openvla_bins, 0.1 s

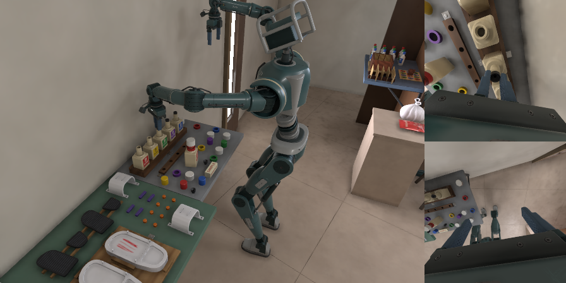R 10 -600 1738, -1 81 58, 42 -52 74, 110. L -281 -77 1527, -2 81 58, -59 -48 65, 21. Base. Camera 985, 1 -81 -58

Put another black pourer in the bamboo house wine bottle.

128 128 128 128 128 128 255 128 131 130 128 128 128 1 128 128 128
